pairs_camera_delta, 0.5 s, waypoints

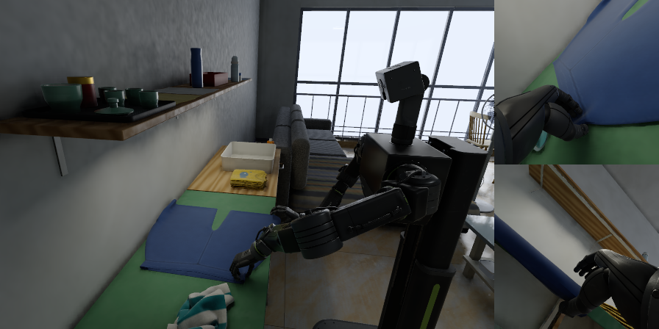R 137 267 1356, -90 33 27, -40 -88 -25, 55, tips 13 5 105, 18 72 105, 3 73 105, -10 73 102, -24 78 90. L -14 389 975, -3 94 35, 99 8 -14, 21, tips 13 -25 105, 18 -57 106, 3 -60 106, -10 -52 102, -24 -54 92. Base. Camera 1500, 2 -94 -35

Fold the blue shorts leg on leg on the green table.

R: position x=+5 y=-3 z=-2 grip=-17 thumb thumb_x=+0 thumb_y=+8 thumb_z=+0 index index_x=+0 index_y=-10 index_z=+0 middle middle_x=+0 middle_y=-10 middle_z=+0 ring ring_x=+0 ring_y=-10 ring_z=+0 little little_x=+0 little_y=-13 little_z=+2 | L: position x=+1 y=+3 z=+0 rotation rx=+0.0 ry=+0.1 rz=-0.4 grip=-9 thumb thumb_x=-1 thumb_y=-7 thumb_z=-1 index index_x=+0 index_y=+4 index_z=-1 middle middle_x=+0 middle_y=+0 middle_z=-1 ring ring_x=+0 ring_y=+11 ring_z=-1 little little_x=+1 little_y=+12 little_z=+0 | base forward=+0 left=+0 turn_left=+0.0
